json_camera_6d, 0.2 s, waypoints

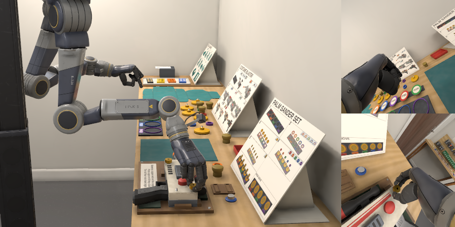R 68 210 1280, -1 96 27, 54 23 -81, 20, tips 14 29 124, 24 64 125, 6 65 126, -10 41 66, -21 39 59. L -132 -122 1881, 64 73 24, -77 62 14, 0, tips 21 -44 80, 17 -48 124, 6 -44 74, -10 -40 66, -22 -39 59. Base. Camera 614, 1 -96 -27
{"right": {"position": [0.068, 0.210, 1.280], "rotation": [0.841, -0.138, 0.524, 0.541, 0.234, -0.808], "gripper": 0.020, "thumb": [0.014, 0.029, 0.124], "index": [0.024, 0.064, 0.125], "middle": [0.006, 0.065, 0.126], "ring": [-0.010, 0.041, 0.066], "little": [-0.021, 0.039, 0.059]}, "left": {"position": [-0.132, -0.122, 1.881], "rotation": [0.052, 0.276, -0.960, -0.771, 0.622, 0.137], "gripper": 0.000, "thumb": [0.021, -0.044, 0.080], "index": [0.017, -0.048, 0.124], "middle": [0.006, -0.044, 0.074], "ring": [-0.010, -0.040, 0.066], "little": [-0.022, -0.039, 0.059]}, "base": [0.000, 0.000, 0.000]}

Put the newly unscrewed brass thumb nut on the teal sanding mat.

{"right": {"position": [0.068, 0.210, 1.280], "rotation": [0.981, -0.042, 0.191, 0.196, 0.268, -0.943], "gripper": 0.003, "thumb": [0.016, 0.042, 0.120], "index": [0.023, 0.060, 0.124], "middle": [0.006, 0.058, 0.123], "ring": [-0.010, 0.041, 0.063], "little": [-0.020, 0.039, 0.056]}, "left": {"position": [-0.132, -0.122, 1.881], "rotation": [0.052, 0.276, -0.960, -0.771, 0.622, 0.137], "gripper": 0.000, "thumb": [0.021, -0.044, 0.081], "index": [0.017, -0.048, 0.125], "middle": [0.006, -0.044, 0.075], "ring": [-0.010, -0.040, 0.066], "little": [-0.022, -0.039, 0.060]}, "base": [0.000, 0.000, 0.000]}
